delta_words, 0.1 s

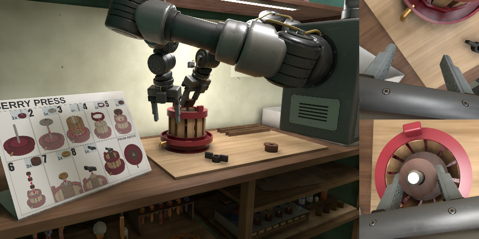R 36 165 1163, -34 87 37, 73 0 68, 49. L -43 203 1006, 8 97 25, 96 0 -29, 72. Base. Camera 1169, 0 20 98, 100 -2 0

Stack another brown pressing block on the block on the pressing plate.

R right 1 down 17 near 1 tipaway 0 close 10 L right 0
